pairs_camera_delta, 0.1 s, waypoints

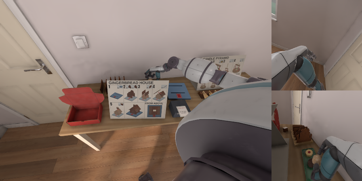R 130 -87 889, -26 77 58, -77 -53 36, 21, tips 24 29 133, 25 87 136, 9 55 83. L -646 261 344, -38 -18 91, 89 -35 30, 119, tips 21 14 152, 30 -130 154, 6 -130 154. Base. Camera 1507, 0 -66 -76

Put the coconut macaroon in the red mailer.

R: position x=-30 y=-36 z=-79 rotation rx=+5.0 ry=-11.7 rz=-10.0 grip=-4 thumb thumb_x=+0 thumb_y=+2 thumb_z=-1 index index_x=+1 index_y=-3 index_z=-1 middle middle_x=+0 middle_y=+0 middle_z=+0 | L: position x=+0 y=+0 z=+0 rotation rx=-0.1 ry=+0.3 rz=+0.3 thumb thumb_x=+0 thumb_y=+0 thumb_z=+0 index index_x=+0 index_y=+0 index_z=+0 middle middle_x=+0 middle_y=+0 middle_z=+0 | base forward=+0 left=+0 turn_left=+0.0
